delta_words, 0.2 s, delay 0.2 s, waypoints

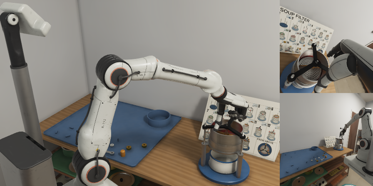R 372 743 1231, 4 100 5, 89 -6 45, 82, tips 21 -4 176, 21 137 180, 9 62 106, -14 57 94, -30 55 85. Base. Camera 1036, -2 42 91, 100 4 0

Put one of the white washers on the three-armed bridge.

R left 87 up 4 away 20 tipaway 0 close 13t501507500i500484499m500500500r500500500l500500500 B500499500
